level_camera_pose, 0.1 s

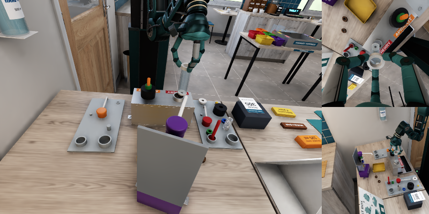R 117 235 539, 1 100 -1, -13 1 99, 37, tips 0 -25 152, 24 14 151, -24 14 152. Base. Camera 505, 6 62 78, 100 -10 0
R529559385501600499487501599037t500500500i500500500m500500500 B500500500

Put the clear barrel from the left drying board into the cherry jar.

R527559386500600499488501599022t500522490i472484484m528483484
